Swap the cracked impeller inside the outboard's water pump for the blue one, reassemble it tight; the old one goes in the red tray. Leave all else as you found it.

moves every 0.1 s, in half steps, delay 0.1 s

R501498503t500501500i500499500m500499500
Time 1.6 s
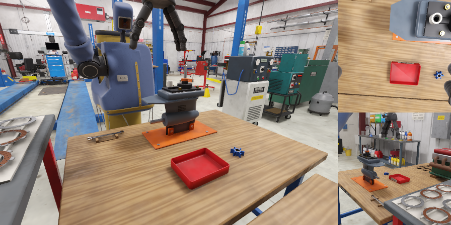C520 R493488393501600500587500549152t500408677i515590678m485590678e384396429

R501484503t500509500i500491500m500491500
R502460504t500512500i500488500m500488500
R506446510t500511499i500489499m500489499
R508448518t500508499i500490499m500490499
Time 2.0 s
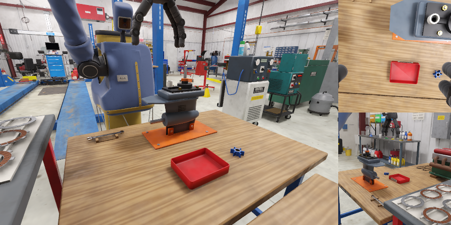C520 R493483393501600500587499549138t500419677i515579679m485579679e385395431

R520458537501500503500t500506500i500489500m500489500
R536470562t500506500i500488500m500488500e533484530
R550486586t500506500i500488500m500488500e533490523
R555498598t500507500i500488500m500488500e530498512
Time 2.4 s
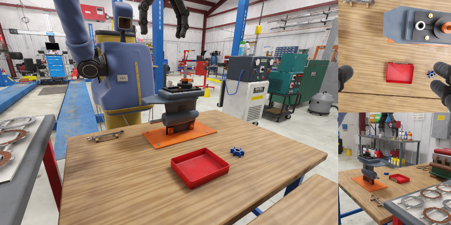C520 R500476405500600500587500549113t500428677i515564678m485564678e391390439

R556510600t500508500i500488500m500488500e531506502
R556518600t500509500i500488500m500488500e535508495
R555528598t500509500i500488500m500488500e539512488
R552534594t500509500i500488500m500488500e539516483
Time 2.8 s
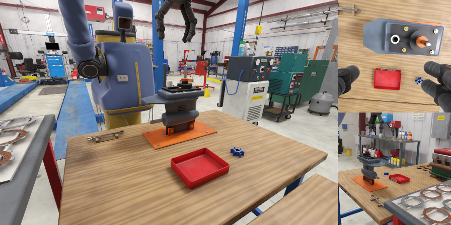C520 R511479425499600500587501549089t500438677i515550678m485550678e399391440

R545542583t500510500i500488500m500488500e538522478
R536546566t500510500i500488500m500488500e534524473
R524544543501500498500t500510500i500495500m500495500
R514536524t500512500i500495500m500495500
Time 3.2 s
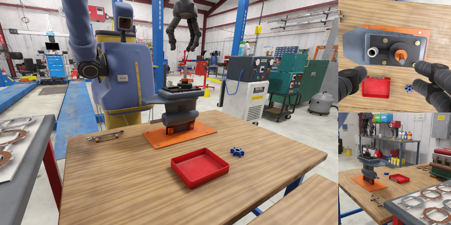C520 R519488438499600500587501549066t500449677i515537678m485537678e405394438

R505522512t500512500i500497500m500497500
Rt500507500i500499500m500499500
Rt500506499i500493499m500493499
R501498503t500504500i500499500m500499500
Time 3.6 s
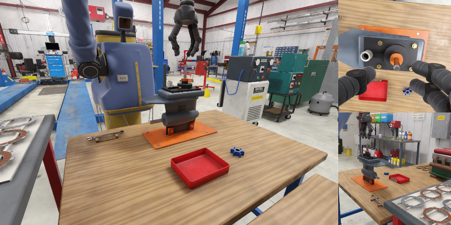C520 R520492440500600500587500549050t500461677i515534678m485534678e406396434

Rt500506499i500496499m500496499
Rt500512497i500493498m500493498
Rt500501500i500502500m500502500
R502496505t500497501i500504501m500504501
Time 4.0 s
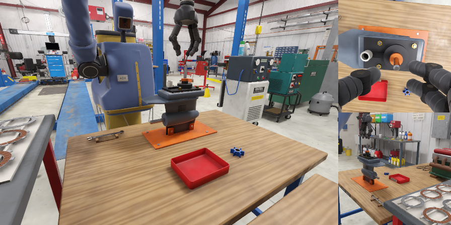C520 R520492440500600500587500549035t500470675i515528677m485528677e406396434

hold
hold
hold
R505522496
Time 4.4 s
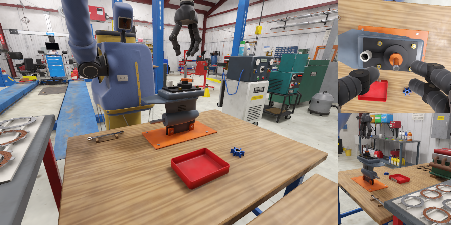C520 R520492440500600500587500549045t500465676i515533678m485533678e406396434

R509548492
R509578492e521534459
R505594496e519538454
R500590500
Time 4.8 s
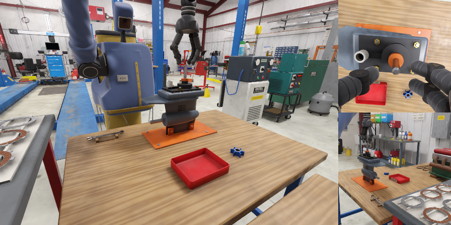C520 R521506438500600500587500549045t500465676i515533678m485533678e410402427

R498576503
R500554504
R502534505
R500516504
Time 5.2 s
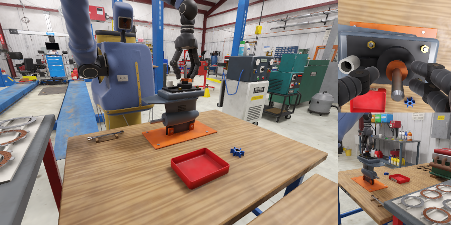C520 R521518438500600500587500549045t500465676i515533678m485533678e412407421

hold
hold
hold
Rt500505500i500495500m500495500
hold
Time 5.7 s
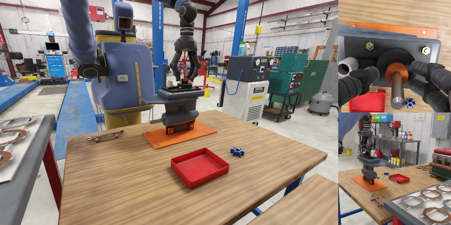C520 R521520438500600500587500549045t500465676i515533678m485533678e413409419

Ri500495500m500495500
Rt500504500i500495500m500495500
Rt500504500i500495500m500495500
Rt500504500i500495500m500495500
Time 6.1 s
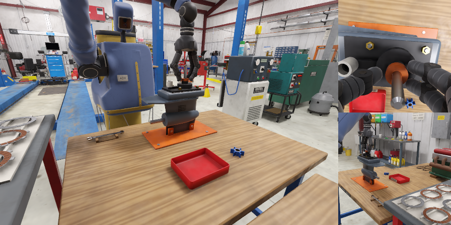C520 R521520438500600500587500549034t500471676i515528678m485528678e413409419

Rt500504500i500495500m500495500
Rt500504500i500495500m500495500
Rt500502499i500498499m500498499
Rt500507498i500495498m500495498
Rt500512496i500491497m500491497
Rt500513496i500490497m500490497
R501488503t500513496i500489497m500489497
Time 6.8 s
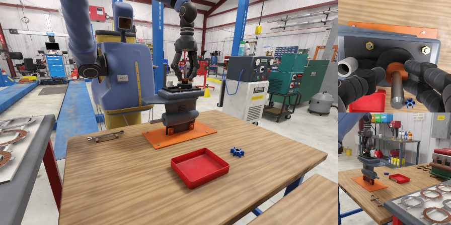C520 R521520438500600500587500549025t500475676i515523678m485523678e413409419

R502474501
R501448503e491476527
R501422503e486464540
R501406503e485460547
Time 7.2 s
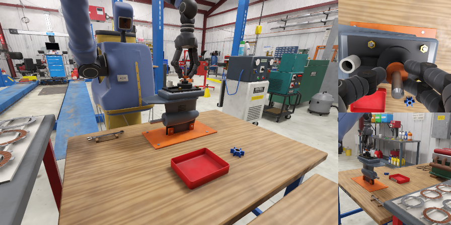C520 R521513438500600500587500549024t500476676i515523678m485523678e410404424

R501410503
R494430494
R480450482
R460474461
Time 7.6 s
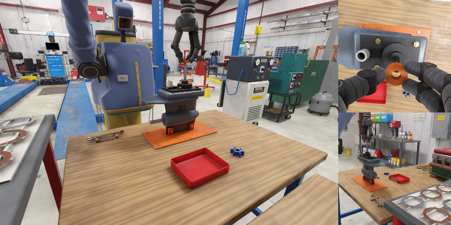C520 R520496437500600500587500549024t500476676i515523678m485523678e406398431

R440498443e445500483
R428520432e436508471
R425532430e434514463
R427540431e437520457
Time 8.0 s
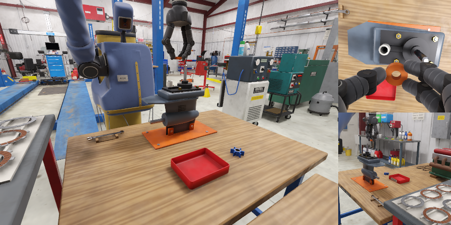C520 R507497424500600500587499549024t500476676i515523678m485523678e392399425

R428546432e440524459
R430550433e442528460
R430554433e443530459
R431556436e445532460
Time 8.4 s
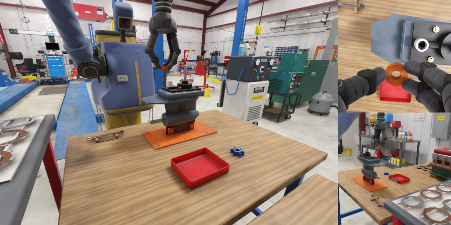C520 R494506411500600500587499549024t500476676i515523678m485523678e382403419

R434558437e448534462
R435562440e450536462
R436564438e452538463
R437568441e453540464
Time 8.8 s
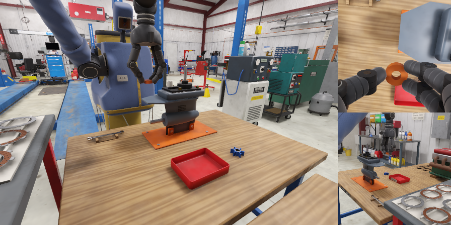C520 R478521396500600500587500549024t500476676i515523678m485523678e368412409

R438568442e456542464
R440570443e458544465
R441576446e460550461
R444580448e455574445
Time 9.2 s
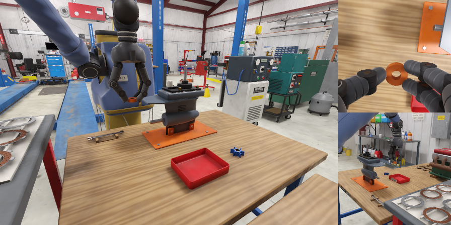C520 R467534384500600500587500549024t500476676i515523678m485523678e361418403

R448582450e458580444
R452588455e466570455
R456590459e468576454
R464594466e470590448
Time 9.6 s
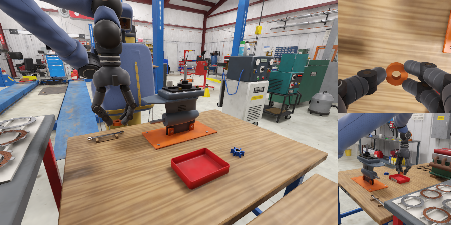C520 R454555372500600500587500549024t500476676i515523678m485523678e351436391

R468600471e478584453
R479600481e492566466
R491594492e505554471
R497580501e504556472
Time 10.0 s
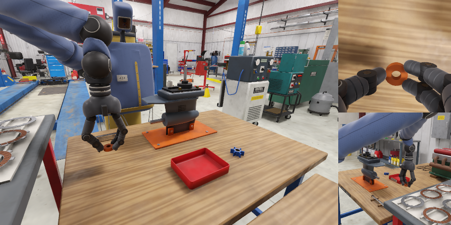C520 R448573366500600500587500549024t500476676i515523678m485523678e348448385

R499560502e496564470
R499540502e490558476
R501522503
R501510503
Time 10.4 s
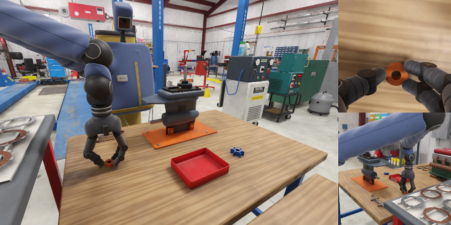C520 R448588366500600500587500549024t500476676i515523678m485523678e349460379

hold
R501498503
hold
hold
R501500503
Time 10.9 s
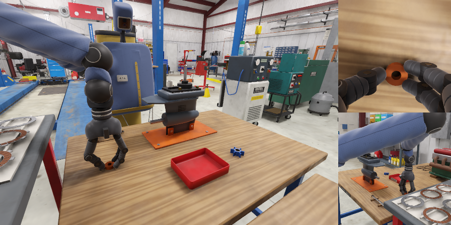C520 R448589366500600500587500549024t500476676i515523678m485522678e349461379

R501502503
hold
hold
R501498503
hold
hold
hold
R501496503
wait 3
Rt500509497i500492498m500493498
Rt500503499i500498499m500498499
Rt500499500i500501500m500501500
